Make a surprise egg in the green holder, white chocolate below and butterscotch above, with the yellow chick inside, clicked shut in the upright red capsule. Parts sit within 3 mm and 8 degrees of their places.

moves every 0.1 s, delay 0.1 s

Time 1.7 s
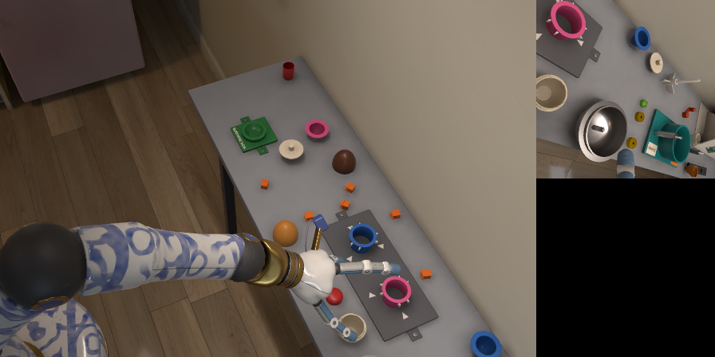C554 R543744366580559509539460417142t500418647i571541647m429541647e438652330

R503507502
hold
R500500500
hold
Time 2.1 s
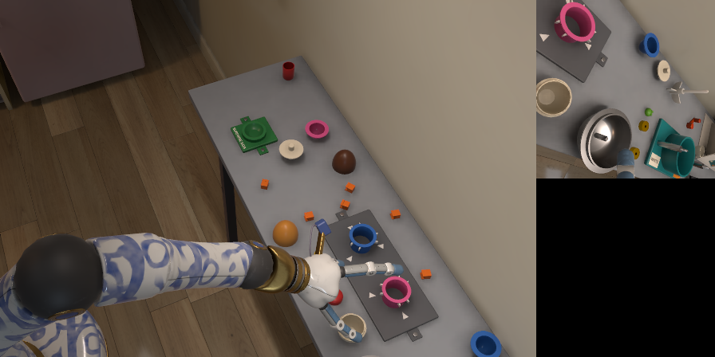C554 R544747367579560512542460419142t500418647i571541647m429541647e442656328

Rt500502500i499499500m501499500
R500507500t500507500i494497500m506497500
R500516499t500512500i490494500m510494500
R502526498t500511500i490495500m510495500
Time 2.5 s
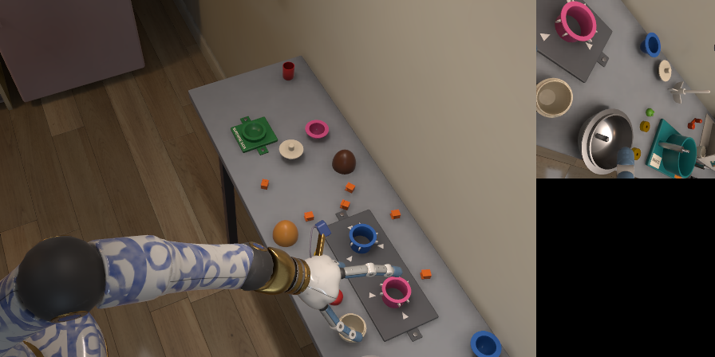C554 R544748367579560512543460419142t500421647i569539647m431539647e443656328

R503532497t500508500i491495500m509495500
R503536497t500506500i491495500m509495500
R502537498t500505500i491494500m509494500
R502532498t500505500i491495500m509495500
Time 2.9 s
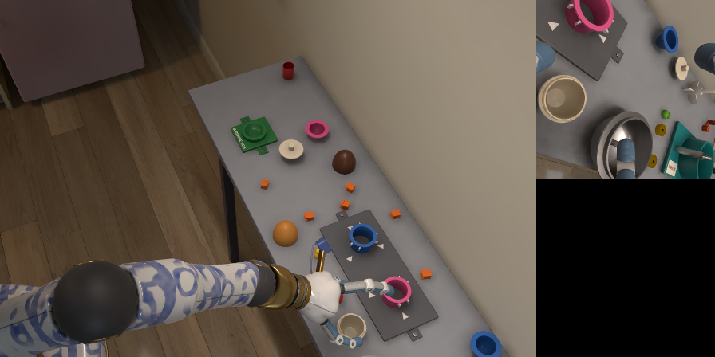C554 R545763366579560512543460419112t500435647i555532647m445532647e451664325

R502525498t500506500i491495500m509495500
R501515499t500508500i497498500m503498500
Rt500508500i497498500m503498500
R499500500t500508500i497498500m503498500
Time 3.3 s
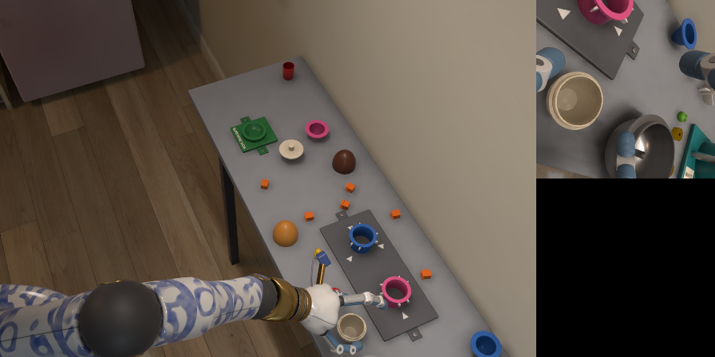C554 R546772366579560512543460419094t500443647i546527647m454527647e457673323

Rt500500499i494497500m506497500
Ri499500500m501500500
Rt500502500i499500500m501500500
Rt500507500i492495499m508495499
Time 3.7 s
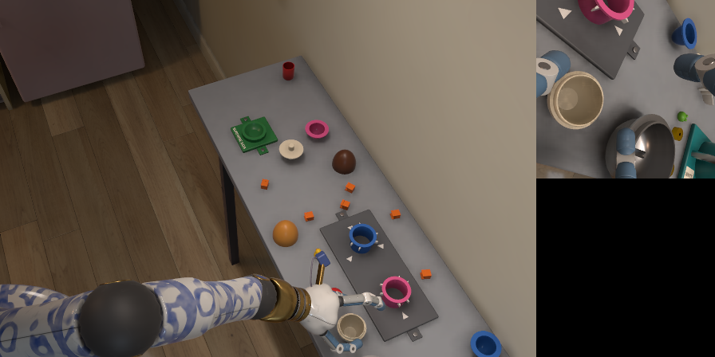C554 R546772366579560512543460419087t500445646i543525647m457525647e457673323

Rt500504500i500500499m500500499
Ri502501500m498501500
hold
hold
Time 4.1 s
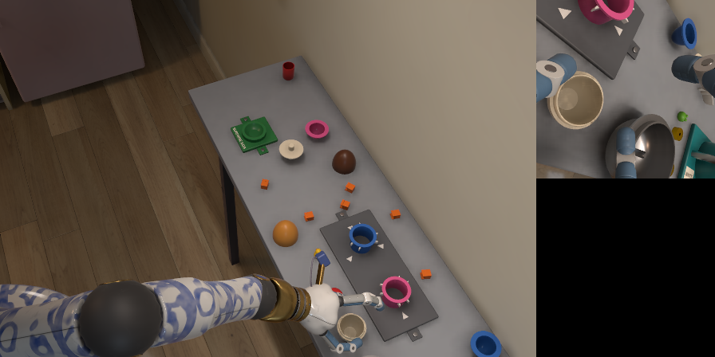C554 R546772366579560512543460419081t500450646i541524646m459524646e457673323

hold
R500508500
R501517501
R501522501
R501521501e511520494
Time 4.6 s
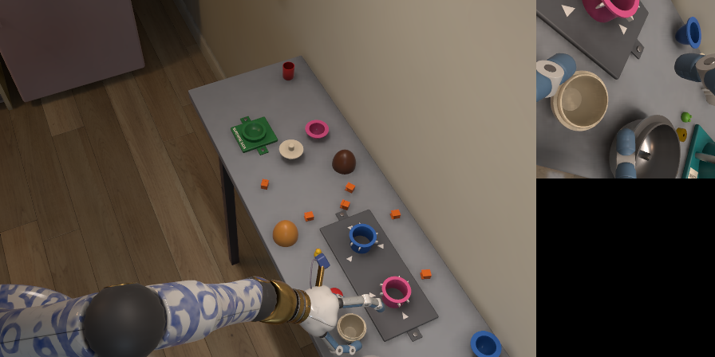C554 R546774366579560512543460419084t500450646i543525647m457525647e459675322

R500517500e508516494
R500512500e505511497
R499506500e503506500
R500502500e501502499
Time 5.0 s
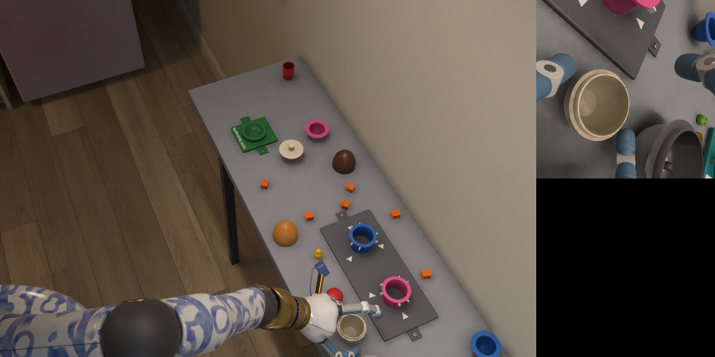C554 R546782366579560512543460419084t500450646i543525647m457525647e462682321

hold
hold
Rt500503500i498499500m502499500
Rt500509500i493496500m507496500
Rt500505501i497498500m503498500
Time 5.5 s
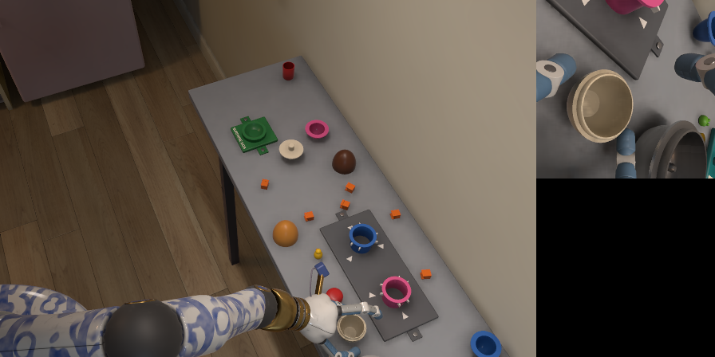C554 R546783366579560512543460419084t500450646i543525647m457525647e463682321

Rt500504500i494496499m506496499
Rt500502500i498499500m502499500
Rt500505500i496497500m504497500
Rt500505500i496498500m504498500
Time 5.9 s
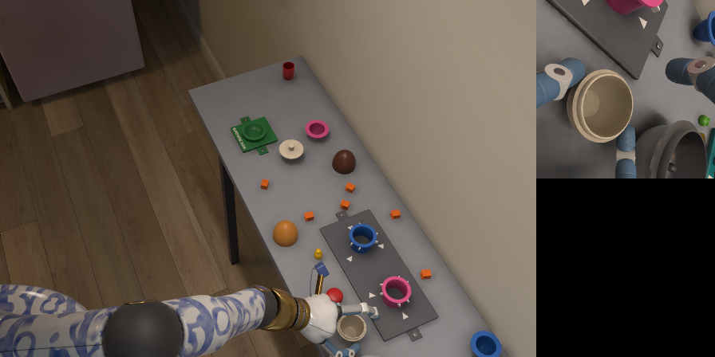C554 R546783366579560512543460419069t500457647i537521647m463521647e463682321

Rt500503499i496498499m504498499
Rt500505499i493496499m507496499
hold
R499499500t500506499i495497499m506495499
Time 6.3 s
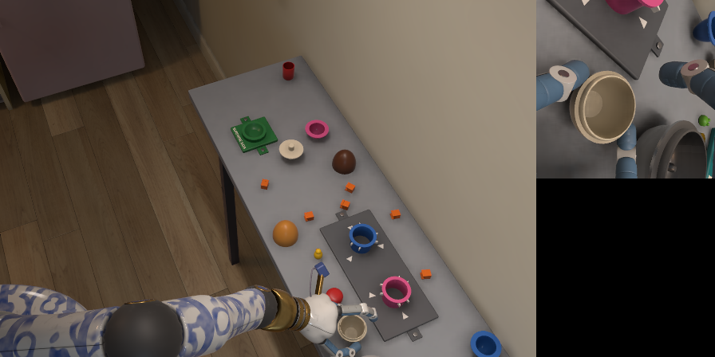C554 R546783366579560512543460419061t500460646i531518646m466521646e463682321

R499494500t500506499i497498499m506494499
R500488500
R500481500t500505499m504494499
R500477500t500504500i501501501m503494499
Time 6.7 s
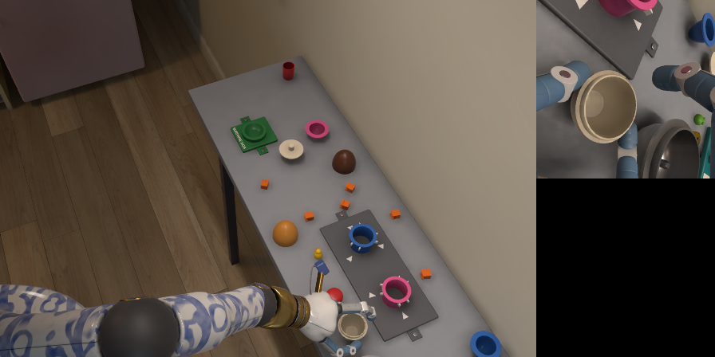C554 R546781366579560512543460419057t500461646i528516645m467521647e462680321

R500478500t500503500i502501501m502495499
R500483500t500503500i503502501
Rt500502499m501496499
R500497500i503501500
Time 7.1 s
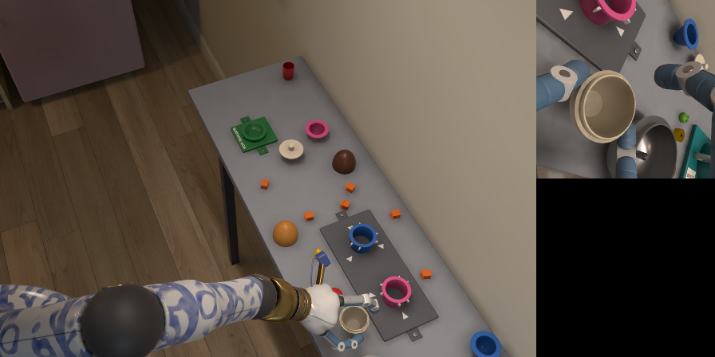C554 R546772366579560512543460419060t500460647i529517646m466520647e458674322

Ri501501500
Rt500506499i498499499m506495499
R500498500t500507499i496498499m507495499
R500491502500498500500
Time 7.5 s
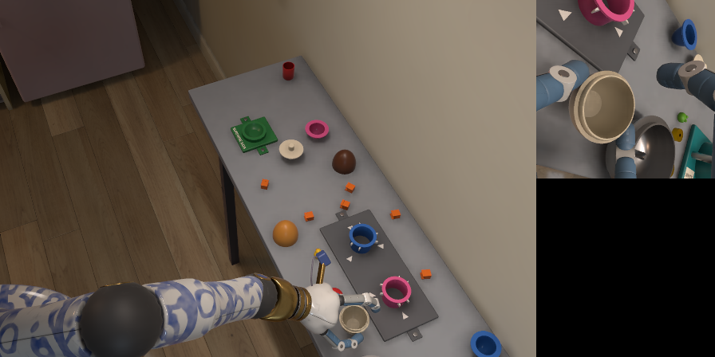C554 R546772366579560512543460419060t500460646i530517646m466520646e457673322

R498484506500496500500m506494499
R492479519500493500500t500505499
R486478533500491501500t500504499i501501500m504494499
R483482544500490501500t500503500i502501501m502495499
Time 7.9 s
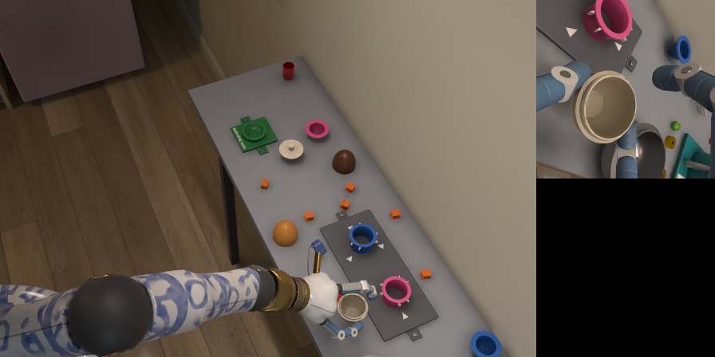C554 R544765372578560517549460422057t500461647i527516645m466521647e455669323

R481487548500490500500t500502500i503502501
R480491550500490500500m502496500
R480493551500490501500
R480495552500490501500t500504499m504496499
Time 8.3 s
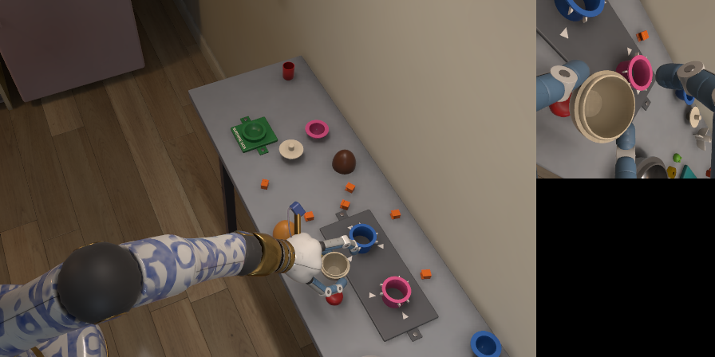C554 R537760389575561527558460429060t500460647i530518646m465520647e451664331

R480497550500491501500i499499500
R480498550500491500500e500503520
R480498551500491500500m504495499
R480499550501491501500
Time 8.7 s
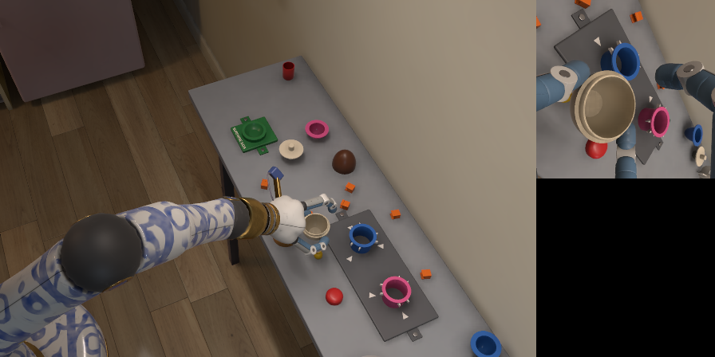C554 R528759414569562538568460439060t500461647i529517646m466520647e450664341

R479499551501491501500
R480500551500491500500i501500500m503496499
R480500551500491500500t500503499i501501500
R480500550500491501500
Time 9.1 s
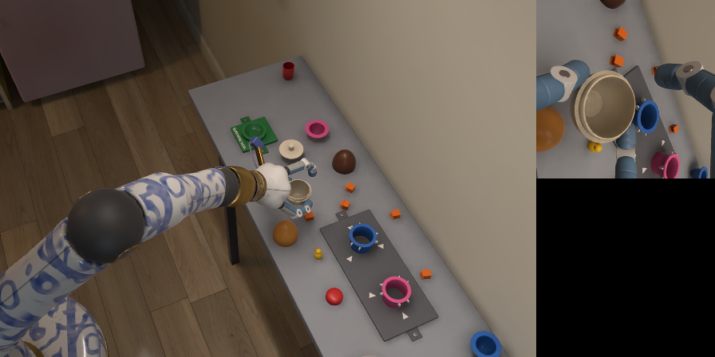C554 R519759436563562546576461448060t500461647i530517646m466520647e450667352

R480500549500491501500e496509527
R480500549500491500500t500505499i498499499m506494498
R481501548500492500500t500506499i497498499
R481502547500492500500
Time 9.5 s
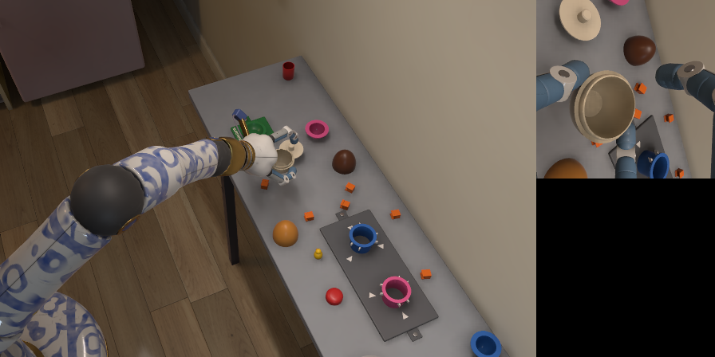C554 R511759457556563554582462458059t500460646i529517646m466520646e447670364

R481503547501491500500
R482504546501491500500
R483506544500491501500e486517532
R483507544500491501500t500505499m504494499e489520528
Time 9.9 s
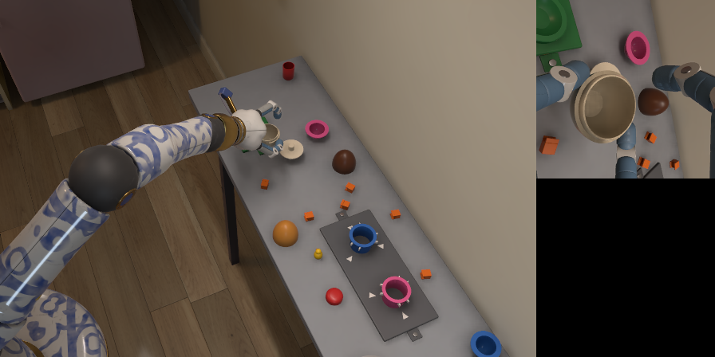C554 R503761477549563560587462469057t500461646i527516645m467520646e443676377

R484509542500491500500i501500500e501527519
R486514538500492500500t500504499m503494499
R489518532501492501500i501501500
R493520521501493501500
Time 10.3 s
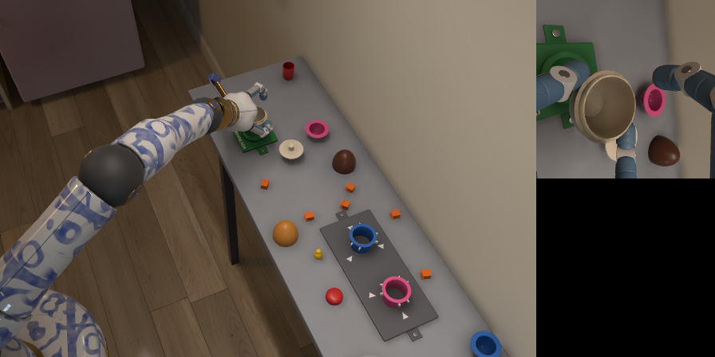C554 R497765493542564565590463479058t500461646i528516645m466520646e442687387

R498519509501495500500t500506499i499500500m505494499
R500511502
R500504500500499500500m506494499
Ri499499500
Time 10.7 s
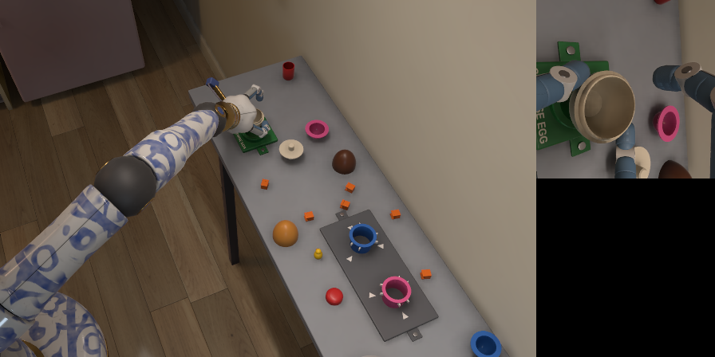C554 R495772499536563568592463485058t500461646i528516645m466520647e445696388

hold
R500501500t500505500i501500501m504494499
R501506501t500504500i502501501m503495499
R503513501499500499500t500503499i503502500m503496499
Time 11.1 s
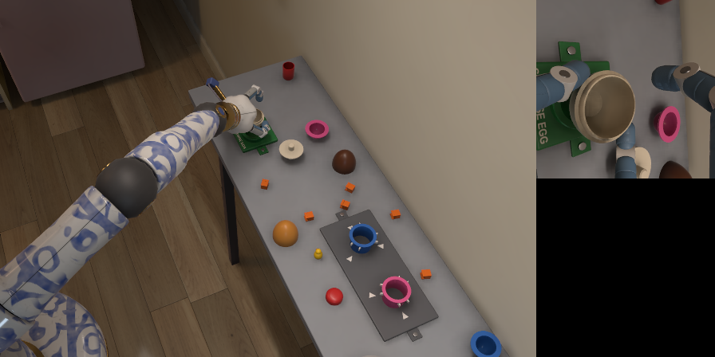C554 R495773499536563568592463485058t500461647i528516646m466520647e446697388

R502515501t500503499i503502500m502497499
R501513501t500502499
R500511500t500504499i500500501m504496499
R501508500t500506499i497498500m507495499
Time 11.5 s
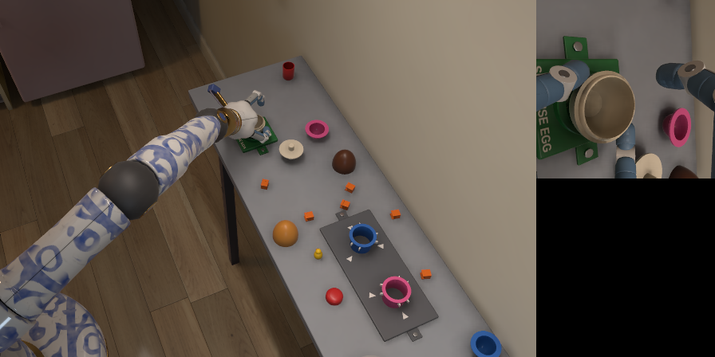C554 R495779499537564568592462486061t500460647i530518646m465520647e445701390

R500504499i496498499m507494498
Rt500506499
Ri499500500m505494499
Rt500504499i502501500m502495499
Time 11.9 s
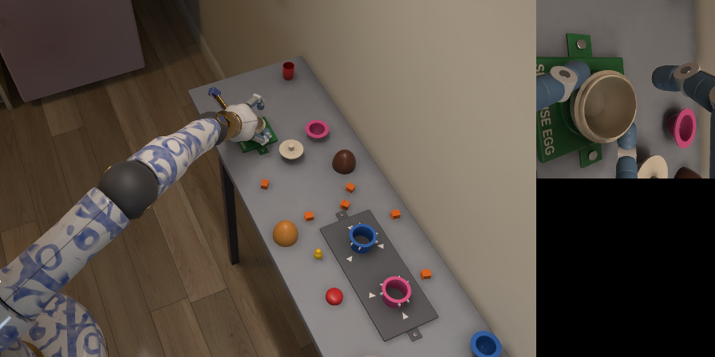C554 R495781499537564568592462486057t500461646i527516645m467520646e445702391

Rt500503500m501496500
R500500500t500501500i501500500m501499500
Rt500499500i499500500m500500499
Rt500499500i499500500m500501500
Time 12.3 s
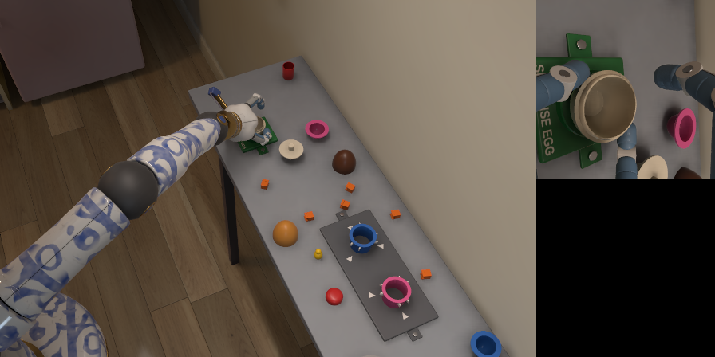C554 R495781499537564568592462486059t500460647i529517645m466521647e445702391

R500499500t500498500i501501500m498501500
R500497500t500498500i502501500
R500494499t500495500i507504500m495502500
R500490499t500491500i513507501m491504500
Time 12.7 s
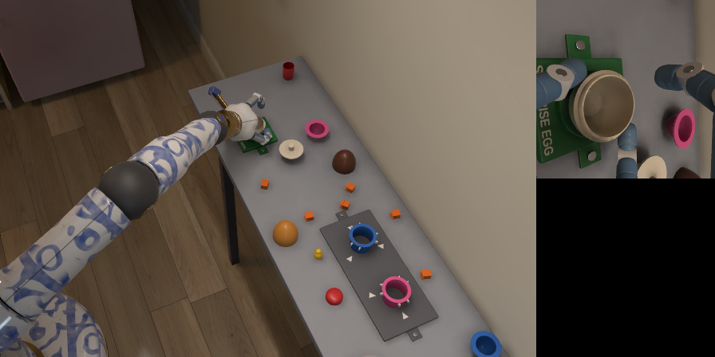C554 R495780499537564568592462486063t500458647i529517645m465522646e445702391

R500486500t500493500i512507501m493503500
R500484500
R500486500i504502500m498500500
R500492500
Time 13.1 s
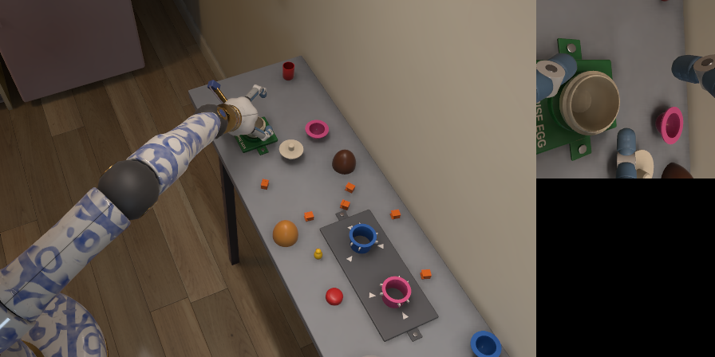C554 R495775499537564568592462486082t500450647i541524646m458525646e446700389

R500496500
hold
hold
R502495494t500503500i498498500m502499500
